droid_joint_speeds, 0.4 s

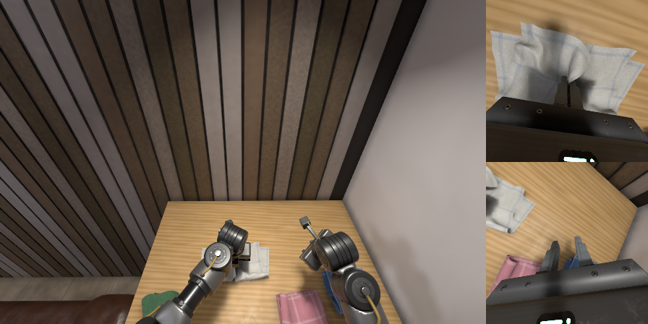R joints 4 6 -10 117 -9 -88 -24, 511 -218 960, 53 0 -85, 60 -71 37, 30. L joints 22 -8 -32 71 4 -86 28, 531 30 835, 16 0 -99, -1 -100 0, 2. Torso joints 901. Base. Head 0 38. Camera 135 0 1609, 79 0 -62, 0 -100 0

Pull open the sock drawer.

[-0.01, 0.00, 0.00, 0.01, 0.00, 0.00, 0.00, 0.73, -0.05, 0.07, -0.07, 0.32, 0.02, -0.14, 0.02, 1.00, 0.001, 0.000, 0.000, 0.000, 0.00, 0.00]
